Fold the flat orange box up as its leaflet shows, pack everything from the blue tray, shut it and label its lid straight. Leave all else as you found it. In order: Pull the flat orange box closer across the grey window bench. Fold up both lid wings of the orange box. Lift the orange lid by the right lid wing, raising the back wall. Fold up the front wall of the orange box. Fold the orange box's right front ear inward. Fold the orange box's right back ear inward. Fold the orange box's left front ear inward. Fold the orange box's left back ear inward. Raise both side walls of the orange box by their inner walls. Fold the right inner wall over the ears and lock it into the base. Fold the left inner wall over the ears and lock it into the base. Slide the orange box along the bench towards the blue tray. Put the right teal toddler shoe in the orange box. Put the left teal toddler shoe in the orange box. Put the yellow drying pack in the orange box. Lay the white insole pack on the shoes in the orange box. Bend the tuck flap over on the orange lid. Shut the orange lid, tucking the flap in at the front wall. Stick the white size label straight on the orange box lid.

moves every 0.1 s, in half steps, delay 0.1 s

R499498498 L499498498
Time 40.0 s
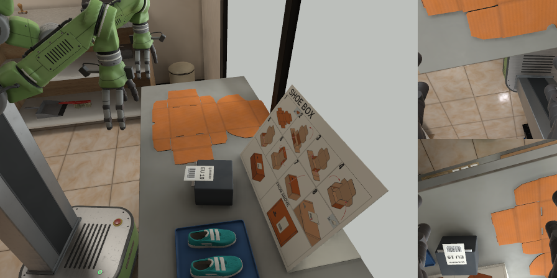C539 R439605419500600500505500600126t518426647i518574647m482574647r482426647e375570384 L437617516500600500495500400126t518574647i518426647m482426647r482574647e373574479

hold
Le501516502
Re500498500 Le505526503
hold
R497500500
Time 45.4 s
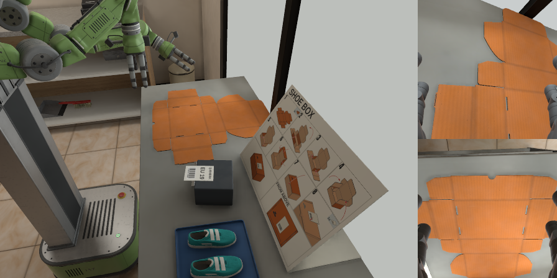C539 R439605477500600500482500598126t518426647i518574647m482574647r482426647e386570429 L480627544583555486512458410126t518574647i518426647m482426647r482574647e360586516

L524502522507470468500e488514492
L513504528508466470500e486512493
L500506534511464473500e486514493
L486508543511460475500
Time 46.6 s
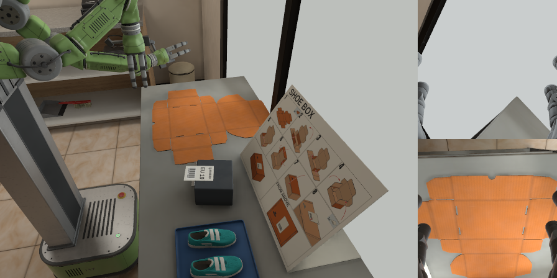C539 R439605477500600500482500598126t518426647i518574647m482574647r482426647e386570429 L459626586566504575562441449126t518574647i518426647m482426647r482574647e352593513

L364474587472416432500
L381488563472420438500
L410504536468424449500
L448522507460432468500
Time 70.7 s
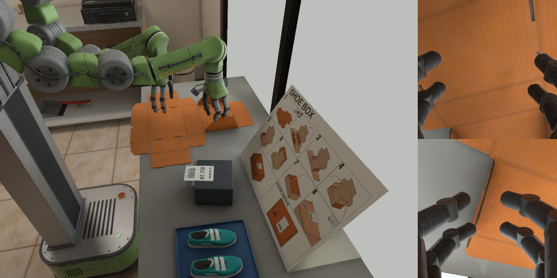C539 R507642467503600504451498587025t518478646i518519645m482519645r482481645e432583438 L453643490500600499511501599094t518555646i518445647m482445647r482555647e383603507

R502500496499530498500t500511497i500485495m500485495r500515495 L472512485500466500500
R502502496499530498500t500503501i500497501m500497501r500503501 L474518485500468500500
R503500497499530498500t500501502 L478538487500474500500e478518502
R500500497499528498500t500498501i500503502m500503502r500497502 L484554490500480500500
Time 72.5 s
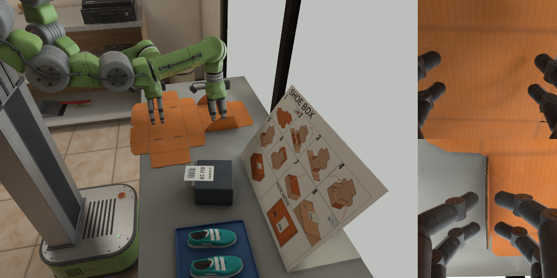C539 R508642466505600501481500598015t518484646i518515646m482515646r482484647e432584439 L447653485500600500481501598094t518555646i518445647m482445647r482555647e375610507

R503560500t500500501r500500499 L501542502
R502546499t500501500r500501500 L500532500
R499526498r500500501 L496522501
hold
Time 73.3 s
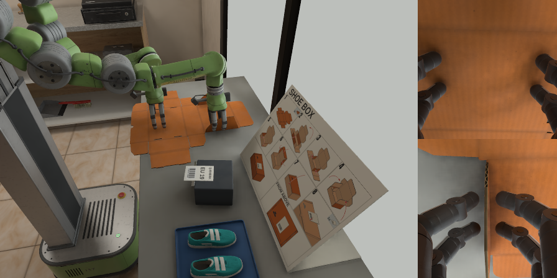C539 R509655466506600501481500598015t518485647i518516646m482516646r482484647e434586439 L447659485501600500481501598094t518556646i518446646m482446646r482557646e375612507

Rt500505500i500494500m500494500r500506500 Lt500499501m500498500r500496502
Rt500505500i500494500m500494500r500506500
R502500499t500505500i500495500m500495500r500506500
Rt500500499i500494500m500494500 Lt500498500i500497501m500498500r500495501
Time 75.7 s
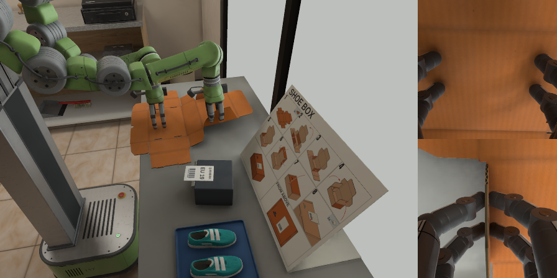C539 R506645466508600502481500598000t518494646i518507646m482507645r482494646e430587438 L448658485501600500481501598093t518555647i518446647m482445646r482556647e375612507

R445458491504500483500
R440468490505500481500i500466476m500467479 Li500495500
R434478490503500479500 L496522501r500491502
R431486489504500476500
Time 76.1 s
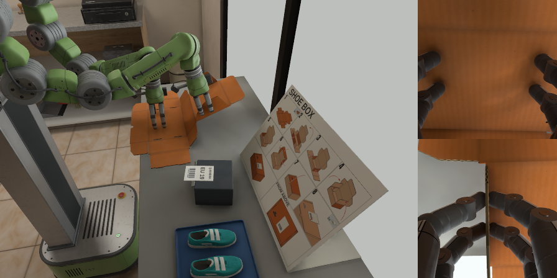C539 R496635464526596505481500598000t518494646i518507646m482506645r482494645e414596433 L447659485501600500482501598094t518555647i518445647m482445646r482556646e375612507

R433500488505500475500 Li500495500
R436510488505500472500
R439518489505500472500 Lr500491502
R439522489505500472500 Lr500491502
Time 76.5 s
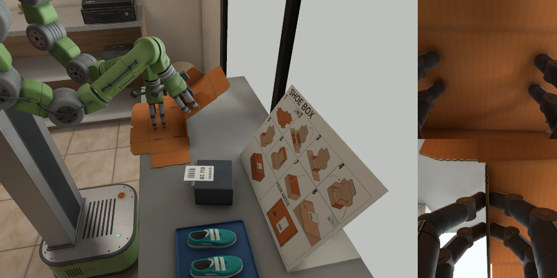C539 R484631462550586509482500598000t518494646i518507646m482506645r482494646e393607426 L447659486501600500482500598094t518555647i518444647m482445646r482555646e375612507

R441528489505500472500m500466477
R447534489506500469500 Li500496500
R451536488507500468500
R453540490507500468500
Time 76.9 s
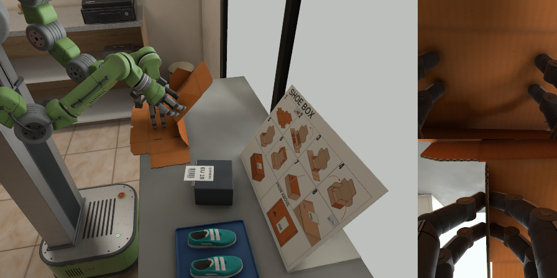C539 R473632459570570513482500598000t518494646i518506646m482506645r482494646e370614416 L447659486502600500482500598095t518555647i518444647m482445646r482555647e375612507

R461540491504500471500 Li500497500
R471538493505498475500
R481534495505498481500
R489532496503500487500
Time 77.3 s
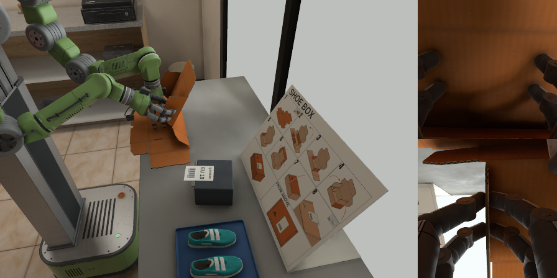C539 R465635458583553516481500598000t518494646i518506646m482507645r482494646e354614403 L447659486502600500481500598095t518555647i518444646m482445646r482555647e375612507

R514516501498500507500 Lr500492501
R542500507495500528500 Li500498500
R561488511494500536500
R571482514493500535500 Li500498501
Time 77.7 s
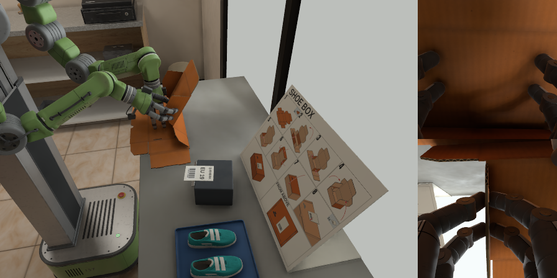C539 R469633459580558515481500598000t518494645i518506646m482507645r482494646e356615405 L447659486502600500481500598095t518555647i518444646m482445646r482555647e375612507

R581488516495500525500
R584496516497500513500
R568508513501500492500
R549516509504500476500 Li500498501
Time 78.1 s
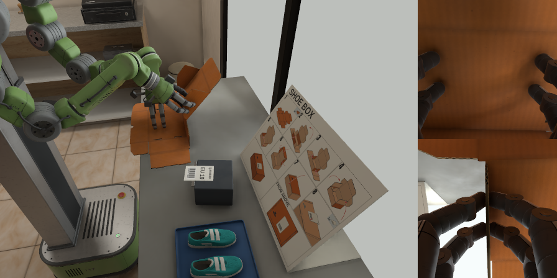C539 R484630462571569513481500598000t518494645i518506646m482507645r482494646e375614418 L447659486501600500481500598095t518555647i518444646m482445646r482555646e375612507

R525512505505500481500
Li500499501
R504500502502500496500
hold
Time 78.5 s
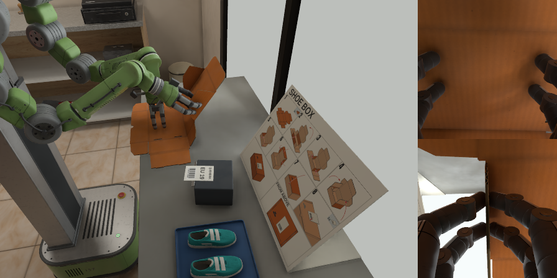C539 R489631462578561515482500598000t519494645i518506646m482507646r482494646e375616418 L448659486501600500481500598095t518555647i518444647m482445646r482555646e375612507

hold
Rt500518490i500473484m500473484r500528483
R506498501t500506497i500490496m500490496r500510496 Lt500499500
Rt500499500i500501500m500501500r500499500
R503496500t500499500
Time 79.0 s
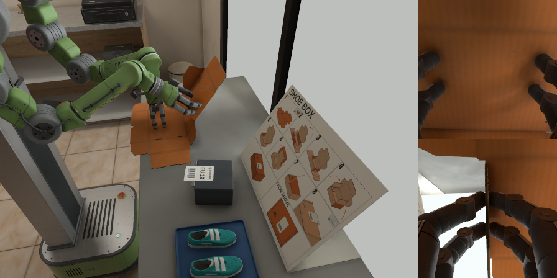C539 R489631462578561515482500598000t519493646i518507646m482507646r482493647e375616418 L448659486501600500481500598095t518555647i518444647m482445646r482555646e375612507

R487486497t500499500i500501500m500501499r500499499
R469476494t500498499i500502499m500501499r500499499 L496518501r500492502
R462470492t500495500i500505500m500505500r500494500 L496494501
R457472492500500503500t500487500i500512500m500512500r500487500 L498470504t500503500i500497501m500497500r500495502
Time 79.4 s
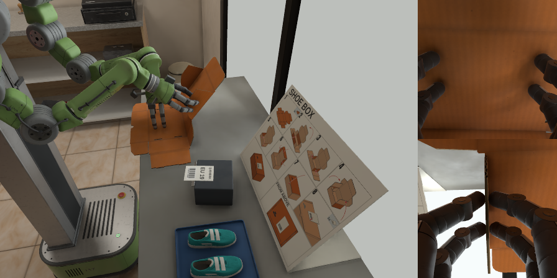C539 R485627462579560515482500598003t519491646i518509646m482510646r482491646e373616417 L447658486501600500481500598095t518555647i518444647m482445646r482554647e375612507

R440484490498500507500t500484501i500516501m500516501r500483500 L507462515i500498500r500501501
R421496490498500510500t500482500i500519500m500519500r500481500 L512472524t500503500r500508499
R406510490497500515500t500485500i500516500m500516500r500484500 L513486528t500504500i500497499m500496500r500511498
R400520489497500518500 L516492528t500502500i500499499m500498500r500507498
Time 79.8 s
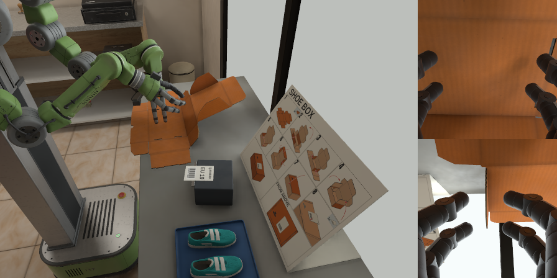C539 R471624460575564514482500598039t519472646i518527646m482527646r482473646e366614412 L449653489500600500481500598100t518558647i518441647m482442646r482554648e376610508

R400526489495500519500 L517496530t500505500i500495500m500495500r500508499
R400528489495500519500 L517498530t500501500i500499500m500499500r500502500
R399528491495500519500 L516498528t500506500i500494500m500494500r500507500
R397528489497500521500 L516498528t500501500i500499500m500499500r500501500
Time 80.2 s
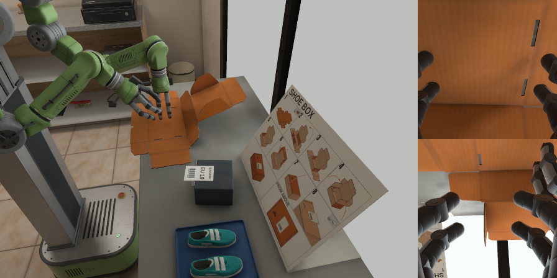C539 R450629457566574513481500598053t519465646i518534646m482534646r482465646e356611402 L453652496500600500481500598108t518562647i518438647m482438647r482562647e379609509

R397526489497500521500 L516498528t500506500i500494500m500494500r500506500
R397526489494500521500 L516498528t500501500i500499500m500499500r500501500
R399530491494500521500 L516496528t500507500i500494500m500493500r500507500
R403538493497500521500 L515498527i500495500m500494500
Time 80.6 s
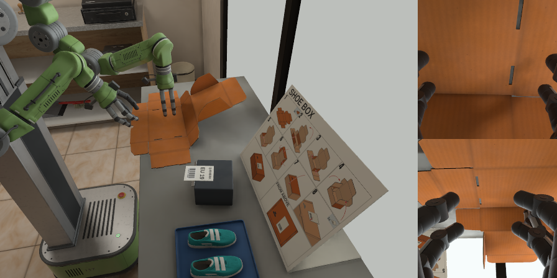C539 R428635455555583510481500598054t519465646i518534646m482535646r482465646e352607389 L457652502500600500481500598117t518566647i518433647m482434647r482566647e382608510

R419556500497500518500 L510498518m500495500r500505500
R437576508496500517500
R459592516496500514500
R475592520499500511500
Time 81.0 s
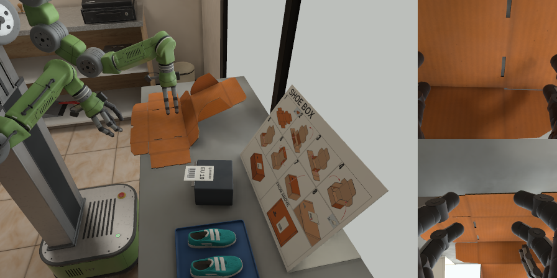C539 R413648456545589508481500598054t519465646i518534646m482535646r482465646e358605379 L459651504500600500481500598126t518572647i518428647m482428647r482572647e384607511

R487560513
Re501514504
R496502501 L497500500
hold
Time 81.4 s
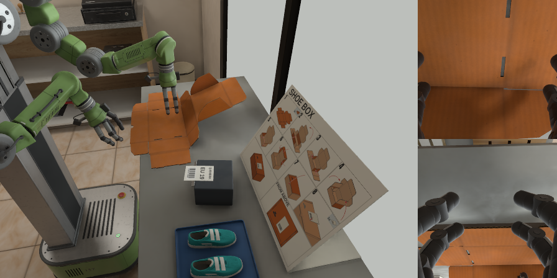C539 R411658458542590508482500598054t519465646i518534646m482535646r482465646e360608380 L459651505500600500481500598126t518572647i518428647m482428647r482572647e384607511

hold
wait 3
R496498501
hold
hold
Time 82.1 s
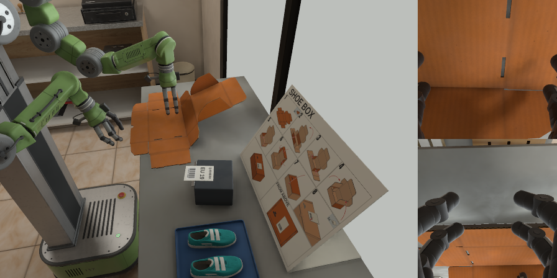C539 R410658458542591508481500598054t519465646i518534646m482535646r482465646e360608380 L459651504500600500481500598126t518572647i518428647m482428647r482572647e384607511

hold
R506512501 L498518501
R513524503 L500536500
R514528504 L499538498
R513526503 L499530498
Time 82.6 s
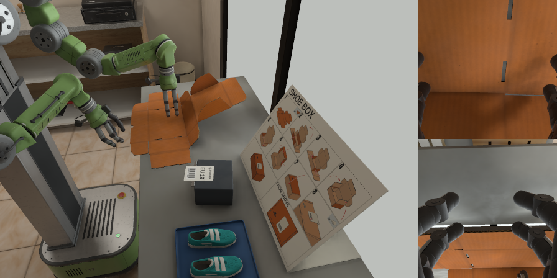C539 R412661458542591508481500598054t519465646i518534646m482535646r482465646e359609381 L459655504500600500481500598126t518572647i518428647m482428647r482572647e384609511

R513526503 L497528500
R513524503 L497526500
R514512504 L496526501r500499500
R519496505
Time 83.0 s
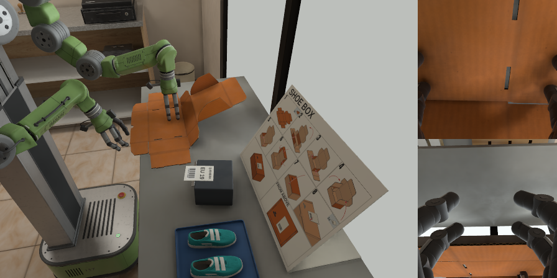C539 R414666459542590508481500598054t519465646i518534646m482535646r482465646e357610384 L459659504501600500481500598126t519573646i518428647m482428647r482573646e384610511

R518484503 Lr500498500
R513476503 Lr500498501
R508470504
R511466504 Lt499498501r500497501
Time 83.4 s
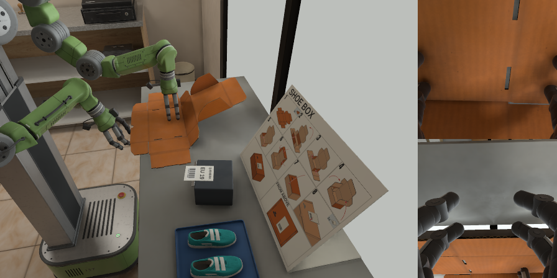C539 R417664459542590508481500598054t519465646i518534646m482535646r482465646e356611386 L459659504501600500481500598126t519573646i518428647m482428647r482573646e384610511

R519460505 Lr500497501
R528456508 Lt499497501
R536456509 Lr500497501
R543460511m500501501
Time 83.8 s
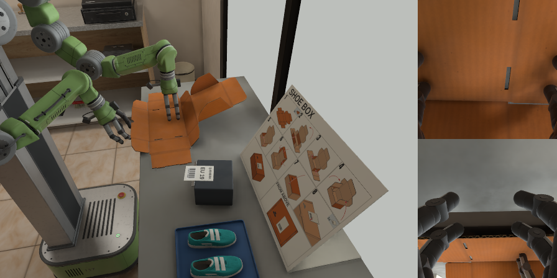C539 R420656460541591508481500598054t519465646i518534646m482534646r482465646e356611389 L459659504501600500481500598126t519573646i518428646m482428647r482573646e384610511

R550466513m500502501
R556474514
R558484514498500504500r500501501 Lt499497502r500497502
R558492514498500510500 Lt499496502
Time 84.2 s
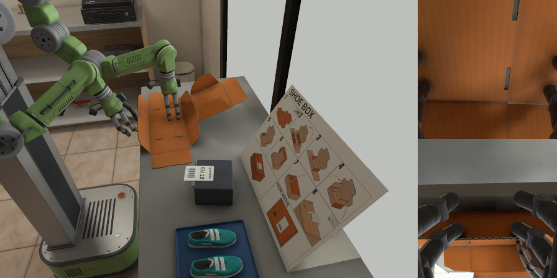C539 R428649461542590508481500598054t519465646i518534646m482534647r482465646e357612397 L459659504501600500480500598126t518573646i518428646m482428647r482573646e384610511

R560500513496500517500m500502501 Lr500496502
R560508513494502521500
R557518512495502528500
R549522512494500531500m500502500r500500499 Lr500496501
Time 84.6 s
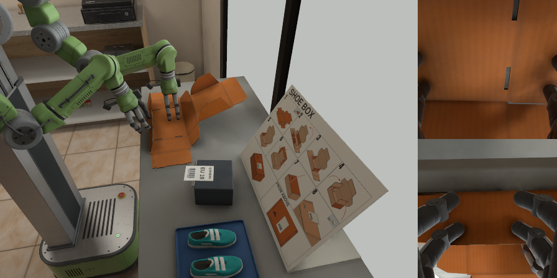C539 R439649464532595506481500598054t519465646i518534646m482535647r482465647e366614411 L459659504501600500480500598126t518573647i518428646m482428647r482572647e384610511

R532516507497500521500
Rm500503500
R510506502498502501500m500504501 Li500501501
hold
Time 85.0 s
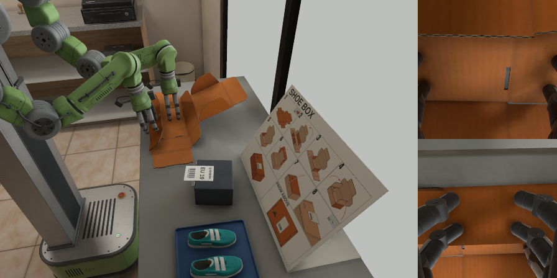C539 R444651465517598504481499598054t519465646i518534646m482534646r482464646e375612419 L459659504501600501480500598126t518572647i518427646m482428646r482572647e384610511

Lt500496501
R507504499t500498500i500503500m500507501r500498500
R501490494498502501500m500508502r500498501 Li500502501m500501500r500497500
R491472489498502504500t500497501i500503501m500509502r500497501
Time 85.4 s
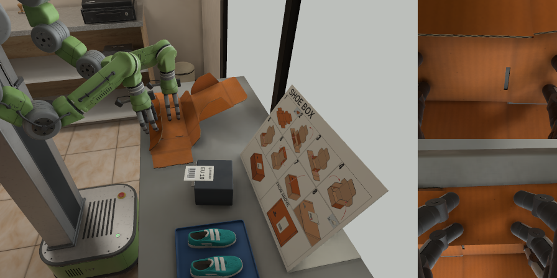C539 R444651465517598504481499598054t519464646i518535646m482534646r482464646e375612419 L459659504501600500480500598126t518572646i518427646m482428646r482572647e384610511

R486466483497500505500t500496500i500504500m500510501r500496500 L493526501498502501500
R486466477497500505500t500497500i500503500
R493472472t500496500i500505500m500507499r500496500 Lt499495502
R497478469497502503500t500497500r500497500
